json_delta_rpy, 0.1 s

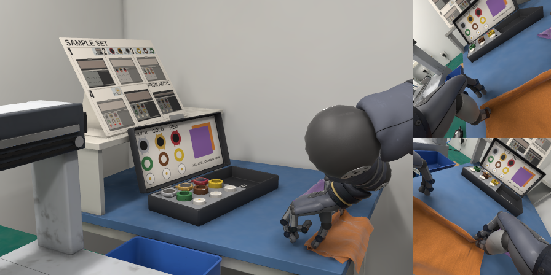R 532 -21 27, 1 14 -99, 97 26 5, 0, tips 14 37 125, 24 46 124, 4 47 125, -10 43 57, -22 42 51. L 499 176 21, 14 -2 -99, -96 -25 -13, 31, tips 15 -24 124, 24 -70 125, 6 -70 125, -10 -40 66, -22 -39 59. Base. Camera 27 961 432, 69 -70 -20, -71 -70 0

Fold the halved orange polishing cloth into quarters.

{"right": {"position": {"x": 1.8, "y": 0.2, "z": 0.0}, "rotation": {"roll": 0.1, "pitch": -0.4, "yaw": 0.0}, "grip": 0.04, "thumb": {"thumb_x": -0.6, "thumb_y": -5.2, "thumb_z": 1.5}, "index": {"index_x": 1.2, "index_y": 5.9, "index_z": 1.4}, "middle": {"middle_x": -0.3, "middle_y": 5.1, "middle_z": 1.3}, "ring": {"ring_x": 0.0, "ring_y": 0.1, "ring_z": 1.7}, "little": {"little_x": 0.4, "little_y": -1.5, "little_z": 3.4}}, "left": {"position": {"x": 0.0, "y": 0.7, "z": 5.2}, "rotation": {"roll": -0.5, "pitch": 0.0, "yaw": 0.0}}}
